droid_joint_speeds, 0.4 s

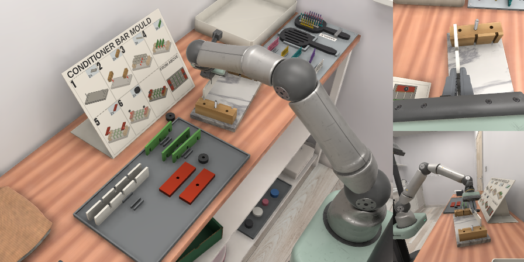R joints -19 34 -32 86 -25 54 86, 633 -160 100, 13 -62 -77, -98 -20 0, 5. Torso joints 367. Camera -25 836 1062, 41 -55 -72, -80 -60 0

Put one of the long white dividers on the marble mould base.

[0.00, 0.03, 0.00, 0.03, 0.00, -0.05, 0.03, 1.00, 0.000]
